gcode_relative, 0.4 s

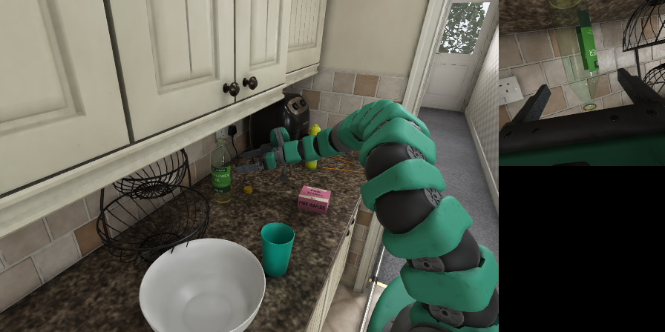R 649 -376 171, 90 33 -30, -34 94 0, 110. Camera 176 408 624, 44 -77 -46, -86 -50 2

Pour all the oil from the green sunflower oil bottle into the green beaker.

G91 G1 X4.8 Y1.3 Z-2.4 A0.7 B-0.7 C0.0 S110.0
